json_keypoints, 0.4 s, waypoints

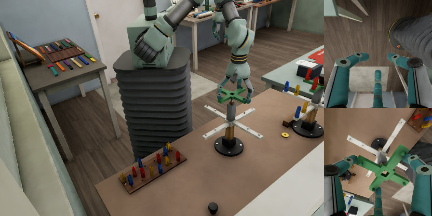R 429 -312 309, 0 1 -100, -71 70 1, 116, tips 0 -60 147, 59 35 147, -59 35 147. L 370 300 364, 0 0 -100, -25 -97 0, 50, tips 0 33 146, 28 -17 146, -29 -17 147. Base. Camera 336 -1186 829, -21 81 -55, 98 19 -10
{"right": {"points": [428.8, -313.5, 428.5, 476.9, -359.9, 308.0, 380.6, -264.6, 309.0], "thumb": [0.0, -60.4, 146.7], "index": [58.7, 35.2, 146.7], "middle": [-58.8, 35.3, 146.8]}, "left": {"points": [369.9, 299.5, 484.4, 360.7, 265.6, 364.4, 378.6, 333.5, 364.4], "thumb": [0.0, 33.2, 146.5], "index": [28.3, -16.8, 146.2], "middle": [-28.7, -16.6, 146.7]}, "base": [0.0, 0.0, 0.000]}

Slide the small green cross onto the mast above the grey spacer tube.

{"right": {"points": [430.8, -312.4, 422.6, 473.6, -353.9, 302.1, 387.8, -268.4, 303.0], "thumb": [0.0, -41.0, 145.7], "index": [55.8, 23.6, 147.6], "middle": [-55.8, 23.7, 147.8]}, "left": {"points": [370.0, 299.5, 484.4, 360.9, 265.7, 364.4, 378.7, 333.4, 364.4], "thumb": [0.0, 33.5, 146.4], "index": [28.1, -16.9, 146.3], "middle": [-28.1, -16.7, 146.0]}, "base": [-0.2, 0.0, 0.000]}
